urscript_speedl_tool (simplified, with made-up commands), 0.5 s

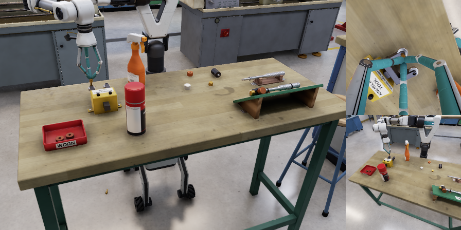R -348 622 1288, 0 100 -1, 63 1 78, 0, tips 0 -5 200, 5 4 200, -7 4 199. Base. Camera 1714, 1 54 84, 100 -3 0

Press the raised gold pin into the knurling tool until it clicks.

speedl(in_tool([-0.002, -0.004, 0.018, 0.00, 0.00, 0.00]), a=5)
rq_move(255)
set_thumb([0.000, 0.013, -0.004])
set_index([-0.017, -0.009, -0.007])
set_middle([0.015, -0.008, -0.006])
set_base([0.000, 0.000, 0.000])
